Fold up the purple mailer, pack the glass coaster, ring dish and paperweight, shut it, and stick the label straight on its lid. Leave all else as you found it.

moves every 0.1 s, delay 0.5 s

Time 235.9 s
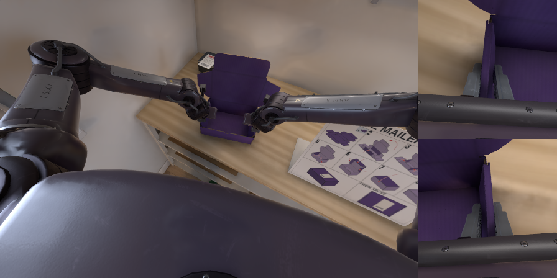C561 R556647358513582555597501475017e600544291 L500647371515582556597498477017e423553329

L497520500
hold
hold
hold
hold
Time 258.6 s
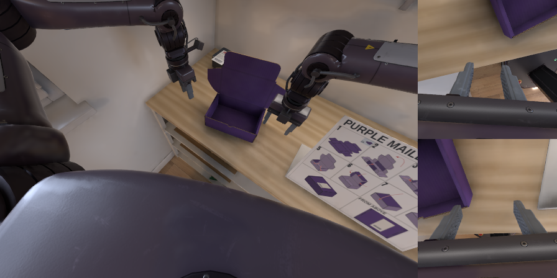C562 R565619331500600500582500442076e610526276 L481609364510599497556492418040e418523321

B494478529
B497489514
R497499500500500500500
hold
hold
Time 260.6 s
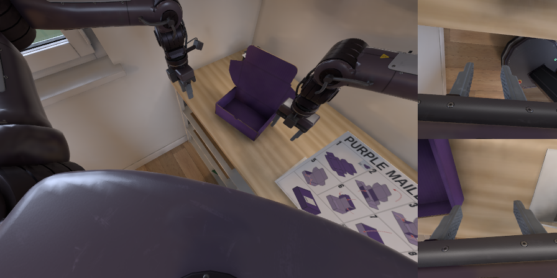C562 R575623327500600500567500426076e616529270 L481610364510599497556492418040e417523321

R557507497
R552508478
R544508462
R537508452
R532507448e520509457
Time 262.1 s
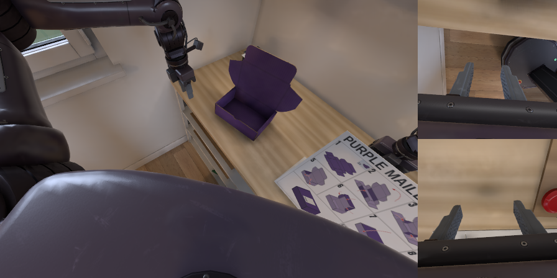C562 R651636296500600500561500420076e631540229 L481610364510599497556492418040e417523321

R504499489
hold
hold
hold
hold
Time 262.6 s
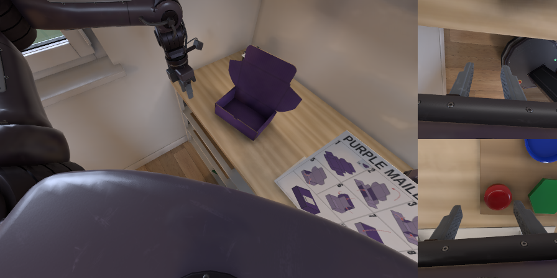C562 R663638271500600501560501420076e629548209 L481610365510599497556492418040e417523321

R498498499
R497498499
hold
hold
hold
R499504499
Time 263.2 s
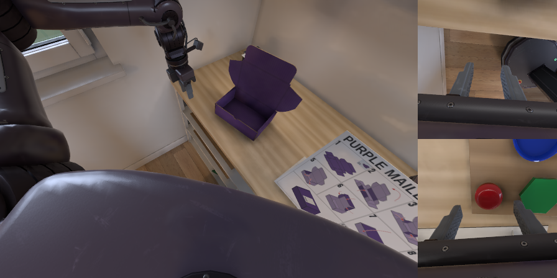C562 R664638268500600500560500420076e629548207 L481610365510599497556492418040e417523321

R500511498
R500516497
R500519498
R499519498
R499516499
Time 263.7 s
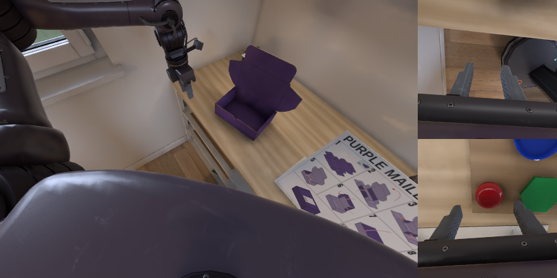C562 R664638268500600500560500420076e629548207 L481610365510599497556492418040e417523321

R499511500
R499507499500500500472
R499504499
hold
hold
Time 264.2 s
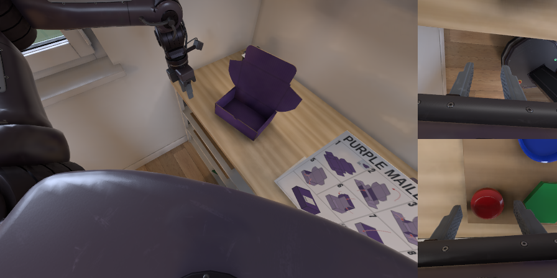C562 R664649267500600500560500420076e629548209 L481610365510599497556492418040e417523321

hold
hold
hold
hold
R499499499500500500496
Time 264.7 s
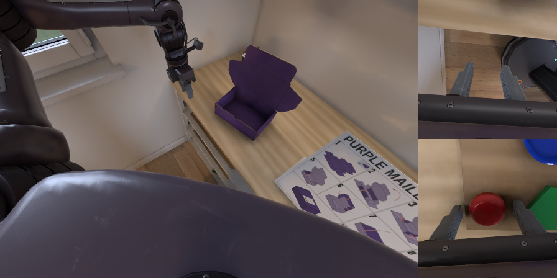C562 R664652268500600500560500420071e630547212 L481610365510599497556492418040e417523321

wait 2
R499484500
R498469504
R490467520
R481473536
R476481548
R473489552e504492542 Le502500501
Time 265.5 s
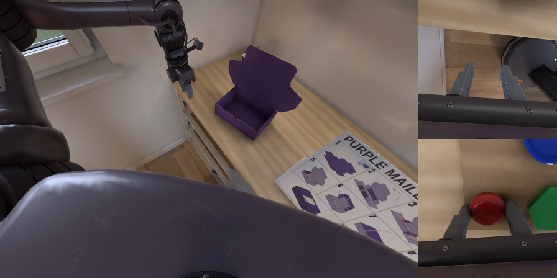C562 R664651267500600499560500420052e630547212 L481610365510599497556492418040e417523321

R471492552e502494543
R469493549e499493544
R470490549e496491545
R470490549e492493549
R469490549e488493550
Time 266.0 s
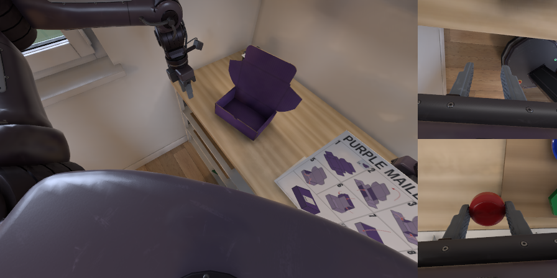C562 R657638285500600500560500420052e631544218 L481610365510599497556492418040e417523321

R468491549
R469490549
R467490547
R459490538
R451489527
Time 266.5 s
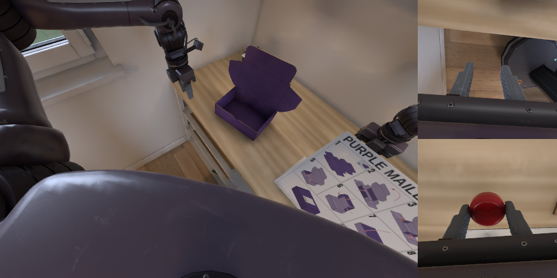C562 R640634314500600500560500420052e630541242 L481610364510599497556492418040e417523321

R447490509e488490516
R444491493e494486506
R445492481e499489499
R446493476e498487499
R446495477e494489505
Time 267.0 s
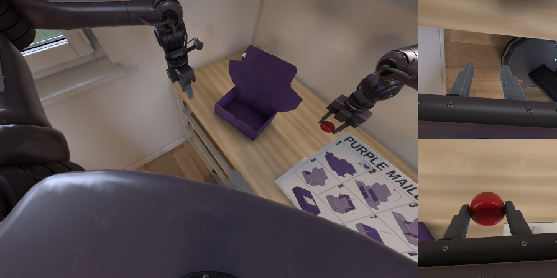C562 R621629338500600500560500420052e620538265 L481610364510599497556492418040e417523320

R444496483e490494512
R443497497500498500500
R444499510500496500500
R448502523500495501500
R453504533500494501500
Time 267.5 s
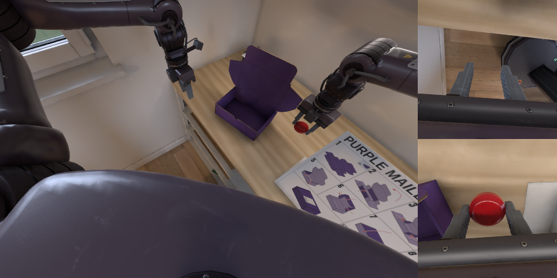C562 R590625332500600500560500420052e618532268 L481610364510599497556492418040e417523321

R456504538500494500500
R459504539501495500500
R463504535501495500500e448506527
R469503529501495500500e451506521
R477501523e461506514
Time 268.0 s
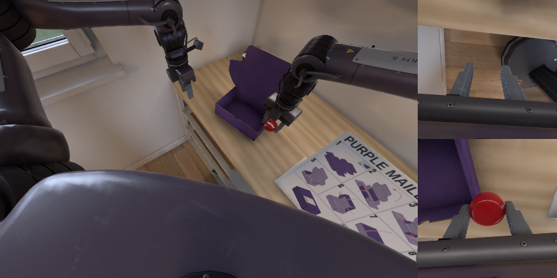C562 R561625337500600500565500424052e607531281 L481610364510599497556492418040e417523321

R485501515501498500500
R493500507
hold
hold
hold
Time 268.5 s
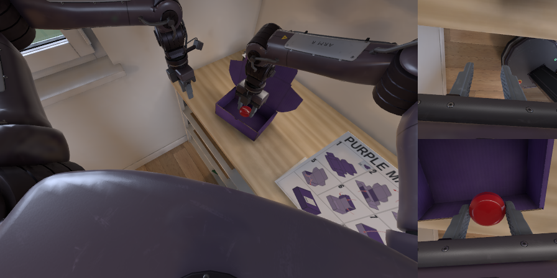C562 R540628357500600499572499431052e580534296 L481610364510599497556492418040e417523320

hold
hold
R502499498
R503500497
R503500497
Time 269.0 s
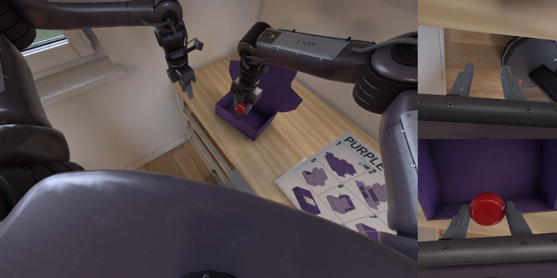C562 R537628360500600500573500432052e573535299 L481610364510599497556492418040e417523320

R502499498
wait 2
R501510499
R503523500
R504533501
R503538502
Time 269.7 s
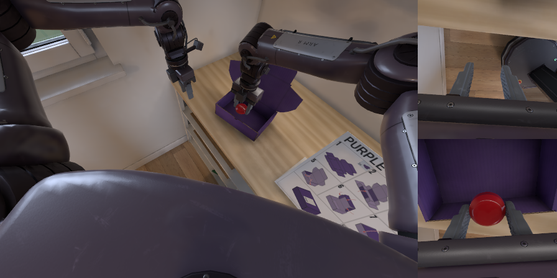C562 R538629360500600500573500432052e574535299 L481610364510599497556492418040e417523320

R502537500
R501530499
R501520498
R501512498500500500513
R501506498
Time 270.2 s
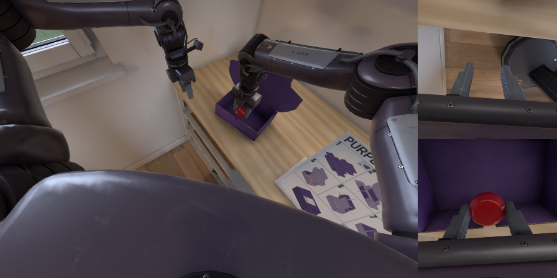C562 R539638361500600500573500432052e572541299 L481610364510599497556492418040e417523320

hold
hold
hold
hold
hold
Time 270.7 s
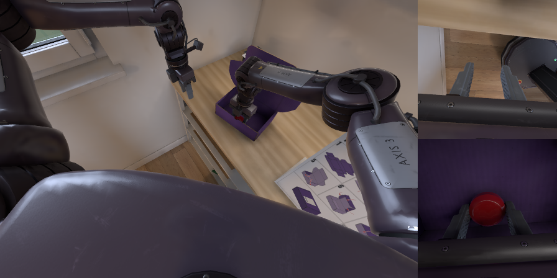C562 R539653361500600500573500432052e568551300 L481610364510599497556492418040e417523320

hold
R500484498
R500467497
R500453496
R502446493500501501500
R512451483500506501500e526468491
R524462472500513500500e536470485
